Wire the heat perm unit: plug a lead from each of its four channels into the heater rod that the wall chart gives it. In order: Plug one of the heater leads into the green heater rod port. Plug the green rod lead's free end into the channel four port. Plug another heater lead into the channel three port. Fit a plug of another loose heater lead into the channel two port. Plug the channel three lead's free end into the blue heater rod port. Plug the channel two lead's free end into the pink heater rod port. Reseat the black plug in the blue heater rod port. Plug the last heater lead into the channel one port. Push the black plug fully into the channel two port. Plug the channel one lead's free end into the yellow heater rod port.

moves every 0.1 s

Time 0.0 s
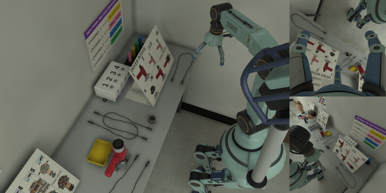C554 R583730480500600500469500405142t500418647i571541647m429541647e613662399

Rt500501500i499500500m501500500
R499500501500507500500t500512500i490494500m510494500
R498500502499517500500
R497506505499530500500t500511499i491495499m509495499
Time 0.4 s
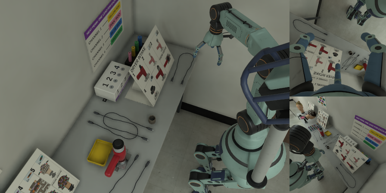C554 R583730481500600499452499412126t500429647i562535647m439535647e613662400

R496517508498543500500t500507499i491495499m509495499
R494525508498549500500t500506500i490495500m510495500
R494530507498550501500t500505500i490494500m510494500
R495532506499550501500t500506500i489494500m511494500
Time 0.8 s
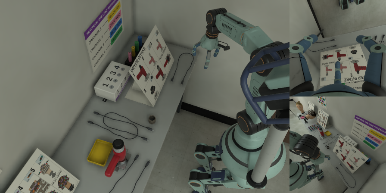C554 R580742484498600497406497467105t500436647i551530647m449530647e611663406

R496533504500551499500t500507500i490494500m510494500
R496534502499551498500t500508500i490494500m510494500
R496534501498551497500t500508500i490494500m510494500
R496534500497551496500t500508500i490494500m510494500
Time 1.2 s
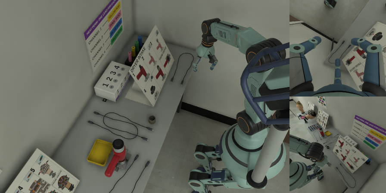C554 R579757485499600495409501542080t500446646i539523647m461523647e609664411

R496532499497550496500t500509500i490494500m510494500
R495531500496550496500t500509500i490494500m510494500
R494531500495551498500t500512500i490494500m510494500
R493530500495551499500t500512500i489494500m511494500
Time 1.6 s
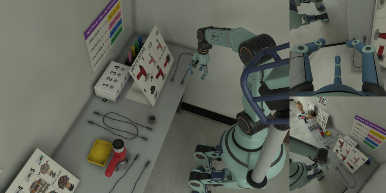C554 R576771485498599489464510593055t500458647i528516647m472516647e605666420

R494527500495550500500t500512500i489494500m511494500
R494523501496545501500t500512500i495497500m505497500
R496517501497537501500t500512500i495497500m505497500
R498509500499524501500t500512500
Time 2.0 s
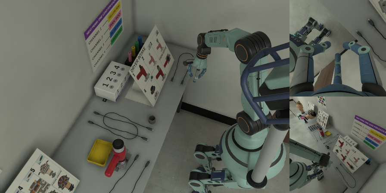C554 R574780485490599486524516596033t500473647i520512647m480512647e602669426

R499503500500510501500t500508497i486492494m514492494
Rt500504500i499499500m501499500
Rt500509496i489493494m511493494
Rt500500502i506503503m494503503
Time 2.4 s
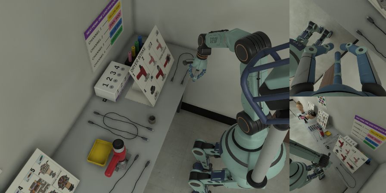C554 R573780485489599487528516595014t500482644i512507644m488507644e603669426

Ri505503502m495503502 B504498498
B515493494
B529486490
B541480485
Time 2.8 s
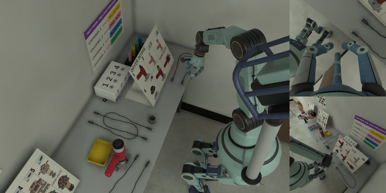C554 R569780492488599488530515594026t500479647i518510647m482510647e598669431

B548477482
B550476481
B546477483
B539481486
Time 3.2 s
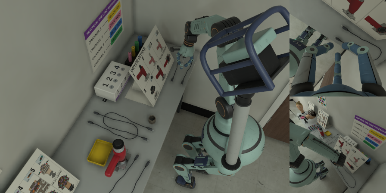C554 R558780510488599488534516593026t500479647i518510647m482510647e583669449

B527487490
B513494495
hold
hold
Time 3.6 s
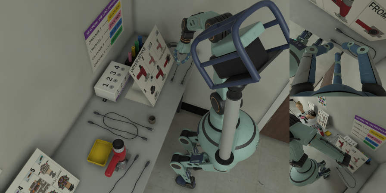C554 R554780517488599488536516592026t500479647i518510647m482510647e578669455

hold
hold
hold
hold
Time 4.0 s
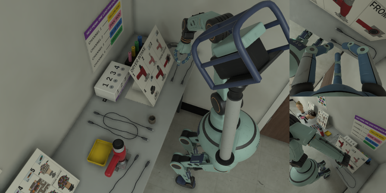C554 R554780516488599488536516592026t500479647i518510647m482510647e578669455

R498503501
R494511502
R490533503
R489553503
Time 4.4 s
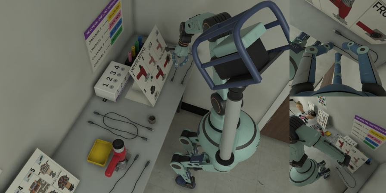C554 R551790517488599488536516592026t500479647i518510647m482510647e576671459

R490555503
R492546503
R496534501
R499523500
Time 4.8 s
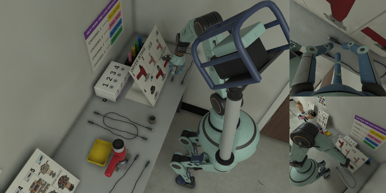C554 R549808519488599488536516592026t500479647i518510647m482510647e570679472

R500514500
R500507500
hold
R500501499
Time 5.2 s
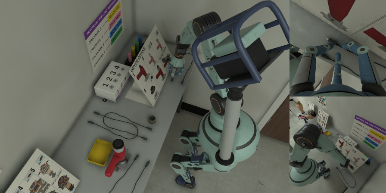C554 R549811519488599488536516592026t500479647i518510647m482510647e569681474

hold
hold
R498504495500499500500
R496507490
R497508492500499500500
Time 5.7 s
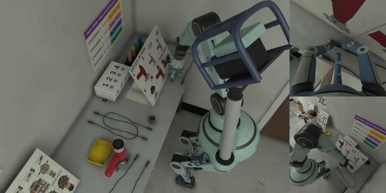C554 R548813516488599488536516592026t500479647i518510647m482510647e568681474

R499507496
R500507498
R500505499
R500504500
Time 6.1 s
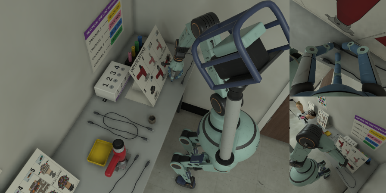C554 R547815515488598488535516592026t500479646i518510647m482510647e567682475

Rt500499500
R499504500
R499504499
R499503498t500498501
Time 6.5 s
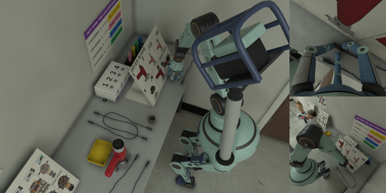C554 R547815515487598487535516592025t500480645i518510647m482510647e567683475

R499503497
R499503497t500497502
R499503497
R499502498t500497502
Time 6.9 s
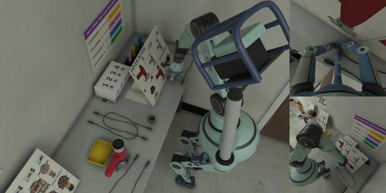C554 R547816514488598488535516592026t500479646i518510647m482510647e567682475

hold
Rt500497502
hold
Rt500498501i496498500m504498500
Rt500499500
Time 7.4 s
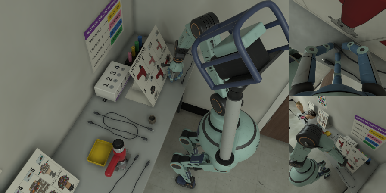C554 R547816513488598488535516592024t500479647i517510647m483510647e567682475

Ri496497500m504498500
Ri495497500m505497500
hold
Ri499500500m505497500
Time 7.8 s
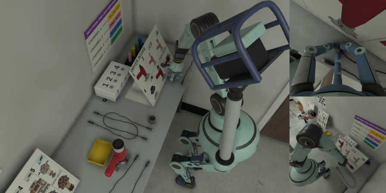C554 R547816513488598488535516592018t500479646i514508647m488507647e567682475

Rm505497500
Rm505497500
Rt500501500i496498498m502499498
Rt500504499i491495496m506497496
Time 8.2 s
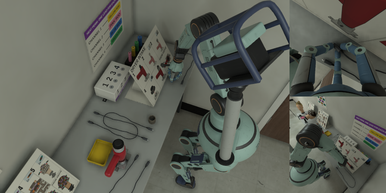C554 R547816513488598488535516592016t500479646i514508647m490506647e567682475

Ri490494495
R500499500t500504499m507496496
R500496500t500505498i491495495m508496495
R499493499t500506497i490495495m510496494
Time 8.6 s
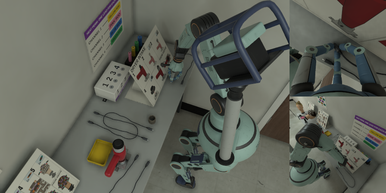C554 R547815513488598488535516592012t500481645i512506646m490504646e567682474

R499490498m510497495
R499486498t500502499i494497497m507499497
R499484498t500501500i493497497
R500486499m507500497
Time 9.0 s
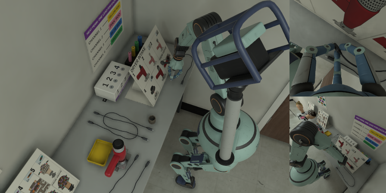C554 R546809512488599488535516592012t500482645i512506646m490504646e569679470

R500488499
R500492500
R500495500
hold
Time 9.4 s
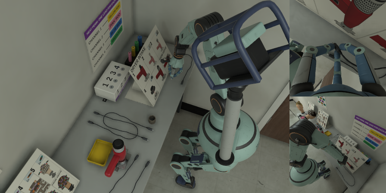C554 R546805512488599488535516592012t500482645i512506646m491504646e570677468

hold
hold
R498488505502500499500t500505498i488494494m512498494
R496475511505499498500t500511495i481491489m519494489
R494465524509499496500t500512494i479490487m521493487
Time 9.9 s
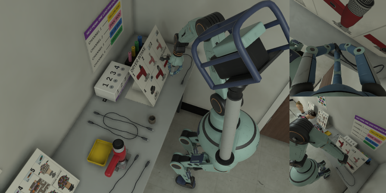C554 R545800515489599491535512593010t500483645i512506646m491504645e571675464

R492460537512499494500
R491460545514499494500
R492462548515499494500t500512495i477488485m523492485
R493462548515500494500t500514493i474487482m526491482
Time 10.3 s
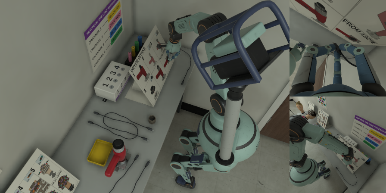C554 R543785531497600508534493594009t500485644i511506646m492504645e572673460

R494462548516501494500t500515492i473486480m527490480
R494462547516501494500i472486479m528490479
R494461546516501494500
R492461545516502494500
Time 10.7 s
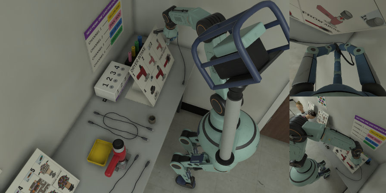C554 R541766555508594533533466588008t500485644i511506646m492504645e570674462

R488460543516502494500m527490480
R480460539515500494500
R472462535514498494500
R460468530513496495500
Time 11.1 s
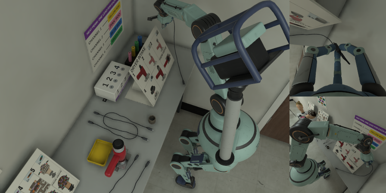C554 R533748573517584552529445578008t500485644i511506646m492504645e565678467

R450478523511495496500
R444498513508495497500i471486479m528491480
R444517505504496498500
R449533499
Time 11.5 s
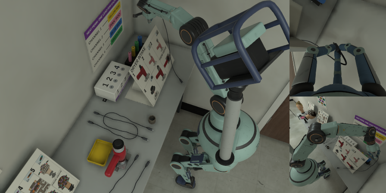C554 R511745580517577562522436574008t500485644i511506646m492504645e554689474

R457543495
R463549493499500500500
R468551493499501500500
R475548494499501500500
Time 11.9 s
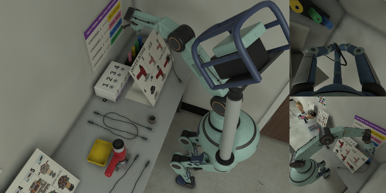C554 R496763578518577561521436574008t500485644i511506646m492504645e542704478

R482540495
R490530497500501500500
R494521498i471486478m529491479
R498513499
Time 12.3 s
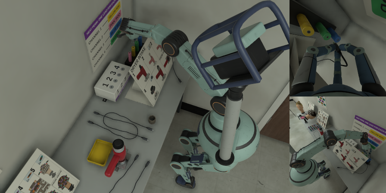C554 R488779576519577561522436574008t500485644i511506646m492504645e537712480

R500508499
R500504500
R500502500
Rt500513493i470486477m529492479
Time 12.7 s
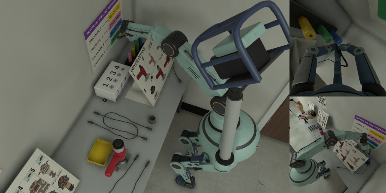C554 R488782576519577561523436574007t500485644i511506646m493504645e537713480

hold
hold
R502501501497500501500
R503503501493500503500
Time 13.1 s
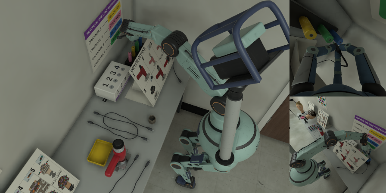C554 R489782576518579558523439576008t500485644i511506646m493504645e537713480

R504504502492500504500
R504504501492500503500
R502505501
R500505501498500501500
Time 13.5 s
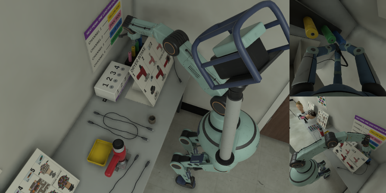C554 R490785577515585551525447581008t500485644i511506646m493504645e539714483

R499505500
R500504499
R500505499
R500505500t500512494i469486476
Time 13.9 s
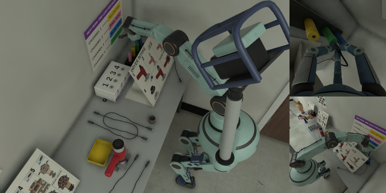C554 R489786576514585551526447581007t500486643i511507646m493504645e539714483

R500506501
R501508502
R501510502i470485477
R501513502i471486478
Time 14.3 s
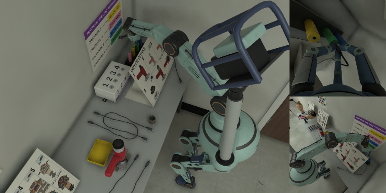C554 R489788576514585551526447581007t500486643i510507646m493505645e538715484

R501514503
R501515504t500514492i474483479m524484480
R501515504
R501516504
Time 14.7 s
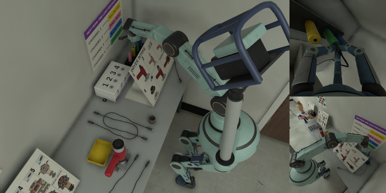C554 R489789576514585551526447581007t500487642i510507645m493504644e538716484

hold
hold
hold
R502513504
R501514504
